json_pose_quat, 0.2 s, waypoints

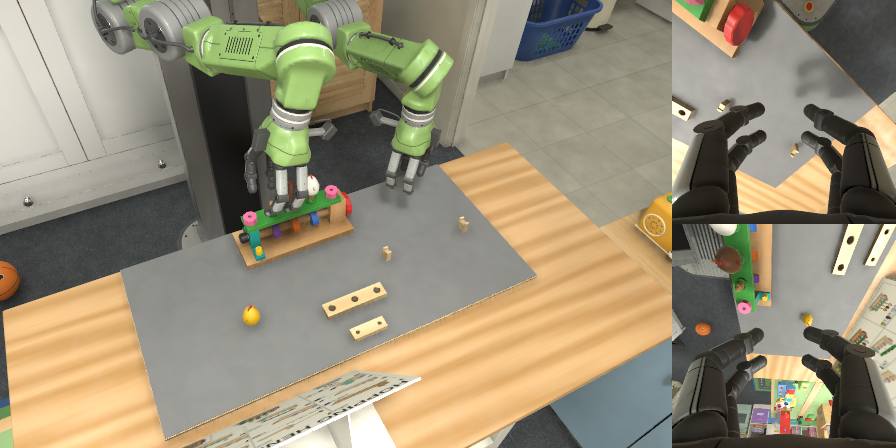R 531 -71 238, 0 -27 -96, 99 12 -3, 44, tips 18 -30 147, 18 30 147, -18 29 146, -18 -29 146. L 491 233 129, 0 0 -100, -61 79 0, 43, tips 18 29 147, 18 -30 147, -18 -29 147, -18 30 147. Base. Camera 1131 -249 869, -59 30 -75, 43 90 2
{"right": {"position": [0.531, -0.071, 0.238], "rotation": [0.091, 0.657, 0.741, -0.103], "gripper": 0.044, "thumb": [0.018, -0.030, 0.147], "index": [0.018, 0.030, 0.147], "middle": [-0.018, 0.029, 0.146], "ring": [-0.018, -0.029, 0.146]}, "left": {"position": [0.491, 0.233, 0.129], "rotation": [0.001, 0.323, -0.946, -0.001], "gripper": 0.043, "thumb": [0.018, 0.029, 0.147], "index": [0.018, -0.030, 0.147], "middle": [-0.018, -0.029, 0.147], "ring": [-0.018, 0.030, 0.147]}, "base": [0.000, 0.000, 0.000]}

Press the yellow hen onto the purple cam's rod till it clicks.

{"right": {"position": [0.572, -0.110, 0.238], "rotation": [0.086, 0.731, 0.668, -0.107], "gripper": 0.043}, "left": {"position": [0.490, 0.233, 0.129], "index": [0.018, -0.029, 0.147]}}
